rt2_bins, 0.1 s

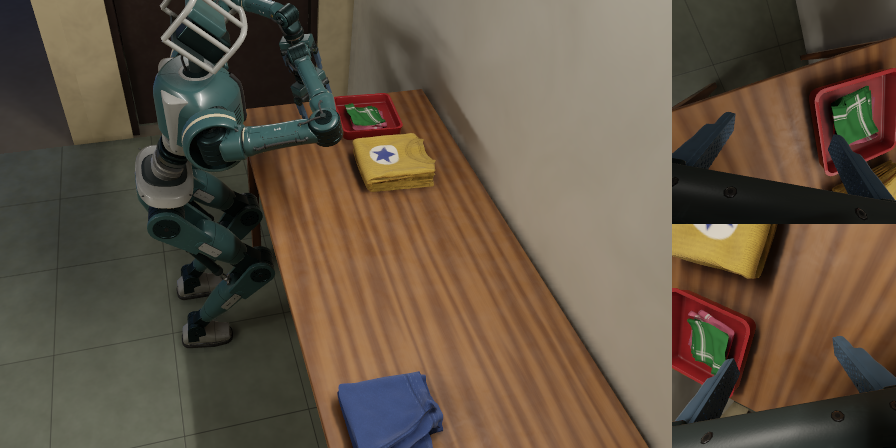R 397 5 175, 30 1 -95, -83 -50 -26, 99. L 412 257 169, 30 -1 -95, 84 -47 26, 99. Base. Camera -31 -1667 1384, 21 67 -71, 97 -25 5

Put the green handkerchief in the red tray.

0 121 120 130 126 133 134 4 122 131 130 129 134 123 6 128 128 128
